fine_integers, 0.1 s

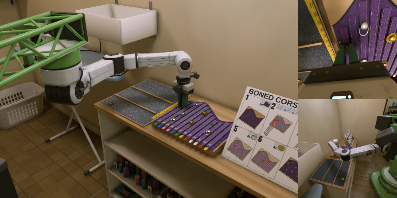R 817 -300 55, 0 0 -100, -36 -93 0, 15. Base. Camera -361 -617 752, 81 34 -48, 38 -93 -3
81685,-30027,5470,-30863,5806,19,1486,0,0,0

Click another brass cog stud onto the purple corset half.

81708,-30034,5922,-30861,5799,0,2986,4,0,-1
